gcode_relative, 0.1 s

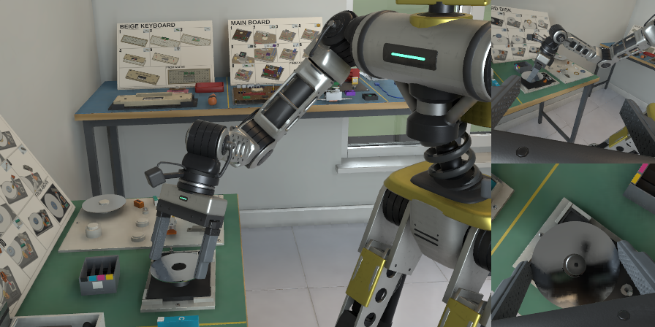R 521 -96 852, 40 14 -91, 34 -94 0, 94. L 255 302 1074, 26 -96 -10, -96 -26 -3, 110. Base. Camera 845 663 1327, -49 -80 -35, -85 53 -3

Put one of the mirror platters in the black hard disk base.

T1 G91 G1 X-0.5 Y-0.1 Z-3.5 A0.0 B0.0 C0.0 S86.0
